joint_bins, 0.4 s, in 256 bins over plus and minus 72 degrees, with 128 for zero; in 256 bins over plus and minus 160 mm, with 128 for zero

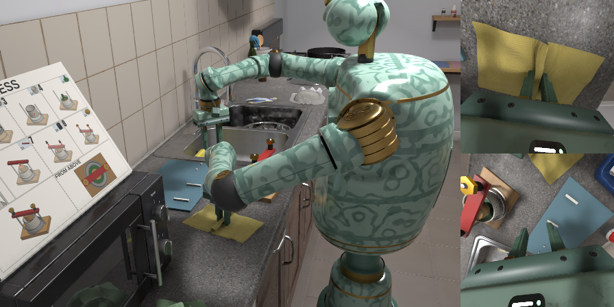R joints 95 39 -93 95 126 -107 -38, 484 -188 185, -1 0 -100, 78 63 0, 38. L joints 68 11 -90 87 97 -102 -1, 412 -2 13, 0 0 -100, -94 34 0, 15. Torso joints 429. Base. Camera 128 1126 726, 20 -90 -39, -98 -21 -4

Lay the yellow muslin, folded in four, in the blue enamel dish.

128 128 128 128 128 128 128 88 128 128 128 129 128 128 128 52 128 128 128 128
